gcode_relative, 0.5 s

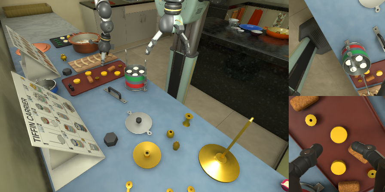R 513 -226 966, 21 -15 -97, -59 -81 0, 44, tips 0 -31 145, 23 103 129, 0 30 147, -23 103 129. L 449 243 1182, -1 0 -100, 83 -56 0, 126, tips 0 85 139, 23 -84 140, 0 -84 140, -23 -84 140. Base. Camera 937 600 1456, -53 -53 -67, -72 69 2

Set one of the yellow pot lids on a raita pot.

T1 G91 G1 X0.9 Y-6.9 Z-38.4 A-0.1 B0.4 C0.6 S44.2
